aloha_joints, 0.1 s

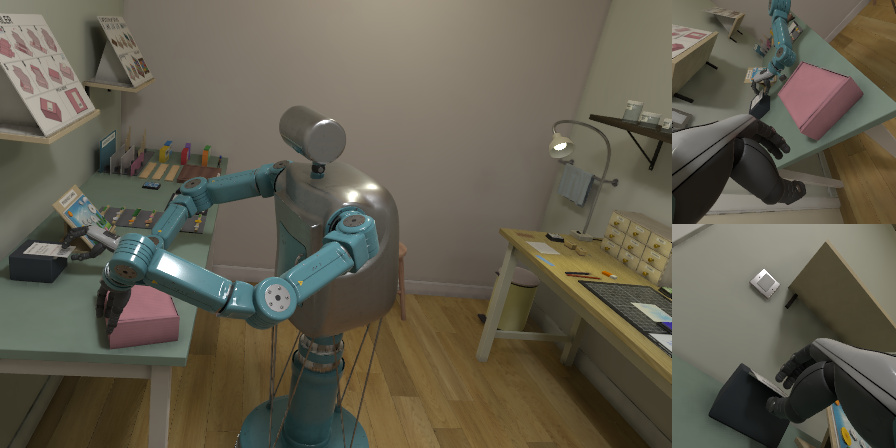R joints 77 37 -94 88 -25 -81 116, 705 -275 880, 77 -28 -57, 49 -32 81, 24, tips 15 28 124, 21 66 125, 4 67 125. L joints 80 27 -37 62 80 -89 -67, 648 206 938, 21 0 -98, -7 100 -1, 45, tips 15 -17 125, 21 -77 126, 4 -77 125. Torso joints 220. Base. Camera 733 1230 1570, -47 -81 -34, -88 44 16
[1.391, 0.474, -0.638, 1.082, 1.402, -1.554, -1.177, 0.47, 0.015, -0.017, 0.125, 0.021, -0.077, 0.126, 0.004, -0.077, 0.125, 1.349, 0.640, -1.649, 1.532, -0.433, -1.420, 2.029, 0.25, 0.015, 0.028, 0.124, 0.021, 0.066, 0.125, 0.004, 0.067, 0.125, 0.220, 0.000, 0.000, 0.000]

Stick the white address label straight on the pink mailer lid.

[1.390, 0.475, -0.638, 1.083, 1.402, -1.554, -1.176, 0.47, 0.015, -0.017, 0.125, 0.022, -0.077, 0.125, 0.004, -0.077, 0.125, 1.351, 0.633, -1.643, 1.501, -0.431, -1.393, 2.034, 0.25, 0.015, 0.027, 0.124, 0.021, 0.066, 0.125, 0.004, 0.067, 0.125, 0.220, 0.000, 0.000, 0.000]
